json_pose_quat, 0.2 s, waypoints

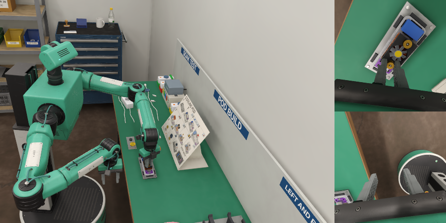R 402 -362 112, 1 0 -100, -97 -24 -1, 55. L 580 -165 52, 0 0 -100, 78 63 0, 14. Base. Camera 587 -1340 1167, 5 84 -54, 100 1 10
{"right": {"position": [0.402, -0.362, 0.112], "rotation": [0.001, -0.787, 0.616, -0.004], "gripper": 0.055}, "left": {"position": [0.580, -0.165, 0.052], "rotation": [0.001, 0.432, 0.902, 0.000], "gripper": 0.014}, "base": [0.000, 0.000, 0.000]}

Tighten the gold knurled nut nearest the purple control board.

{"left": {"position": [0.581, -0.165, 0.052], "gripper": 0.024}}
